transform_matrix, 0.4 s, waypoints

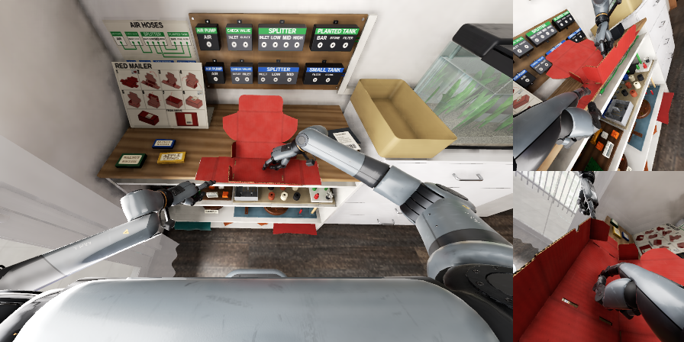R 564 -98 812, 0 1 -100, 19 98 1, 0, tips 35 77 95, 30 110 121, 6 40 65, -13 38 59. L 407 235 807, 10 -7 -99, -82 56 -12, 0, tips 34 -82 88, 33 -142 96, 6 -40 64, -13 -38 59. Base. Head 0 55. Camera 117 0 1423, 58 0 -82, 0 -100 0
right matrix: -0.983 0.186 0.003 0.564 0.186 0.983 0.006 -0.098 -0.002 0.006 -1.000 0.812; gripper: 0.000; thumb: 0.035 0.077 0.095; index: 0.030 0.110 0.121; middle: 0.006 0.040 0.065; ring: -0.013 0.038 0.059
left matrix: -0.568 -0.817 0.099 0.407 -0.823 0.564 -0.065 0.235 -0.002 -0.118 -0.993 0.807; gripper: 0.000; thumb: 0.034 -0.082 0.088; index: 0.033 -0.142 0.096; middle: 0.006 -0.040 0.064; ring: -0.013 -0.038 0.059
base: 0.000 0.000 0.000
head: -0.002 0.961

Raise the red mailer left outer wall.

right matrix: -0.982 0.187 -0.012 0.561 0.188 0.980 -0.067 -0.103 -0.001 -0.068 -0.998 0.793; index: 0.028 0.093 0.125; middle: 0.006 0.041 0.065; ring: -0.013 0.037 0.060
left matrix: -0.510 -0.854 0.101 0.395 -0.860 0.506 -0.065 0.228 0.004 -0.120 -0.993 0.749; thumb: 0.034 -0.082 0.087
